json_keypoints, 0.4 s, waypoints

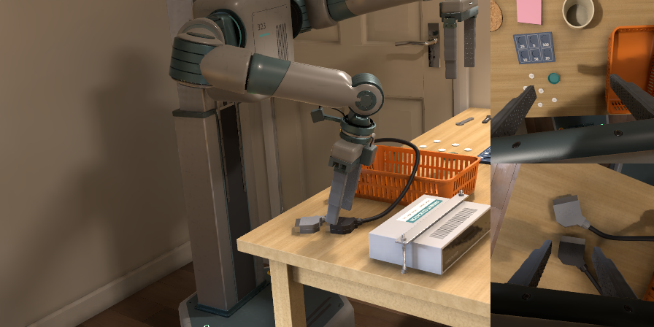R 554 -467 44, -26 -3 -97, -9 100 0, 70. L 668 -22 259, 0 0 -100, 0 -100 0, 128. Camera 1199 -1677 594, -56 77 -30, 82 56 -10
{"right": {"points": [585.1, -463.5, 159.6, 557.9, -511.2, 43.9, 549.9, -421.9, 43.7]}, "left": {"points": [668.8, -22.4, 379.4, 668.5, -96.1, 259.2, 668.5, 51.9, 259.5]}}

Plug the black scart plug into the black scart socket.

{"right": {"points": [584.5, -463.9, 136.1, 557.7, -511.6, 20.2, 549.7, -422.3, 20.0]}, "left": {"points": [668.5, -22.3, 379.4, 668.4, -96.2, 259.3, 668.3, 51.8, 259.5]}}
